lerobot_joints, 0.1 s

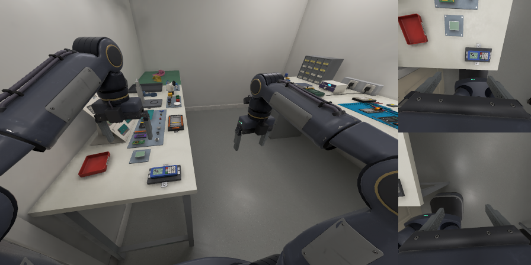R joints -6 7 4 77 -20 99 4, 406 -273 159, 0 0 -100, 6 -100 0, 99. L joints -33 21 -5 55 -17 114 18, 425 141 239, 0 0 -100, -7 -100 0, 110. Torso joints 287. Base. Camera 58 -16 497, 80 -14 -59, -17 -98 0
{"right_j1.pos": -5.6, "right_j2.pos": 6.7, "right_j3.pos": 4.5, "right_j4.pos": 77.5, "right_j5.pos": -20.5, "right_j6.pos": 99.0, "right_j7.pos": 3.9, "right_grip.pos": 90, "left_j1.pos": -32.8, "left_j2.pos": 20.5, "left_j3.pos": -4.9, "left_j4.pos": 54.5, "left_j5.pos": -17.5, "left_j6.pos": 113.9, "left_j7.pos": 18.3, "left_grip.pos": 100, "t1.pos": 287.1, "forward.pos": 0.0, "left.pos": 0.0, "turn_left.pos": 0.0}

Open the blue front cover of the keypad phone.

{"right_j1.pos": -8.4, "right_j2.pos": 8.4, "right_j3.pos": 7.1, "right_j4.pos": 79.4, "right_j5.pos": -20.4, "right_j6.pos": 97.4, "right_j7.pos": 0.8, "right_grip.pos": 60, "left_j1.pos": -29.8, "left_j2.pos": 18.7, "left_j3.pos": -3.6, "left_j4.pos": 59.6, "left_j5.pos": -18.0, "left_j6.pos": 110.1, "left_j7.pos": 6.4, "left_grip.pos": 64, "t1.pos": 287.1, "forward.pos": 0.1, "left.pos": 0.1, "turn_left.pos": 0.0}
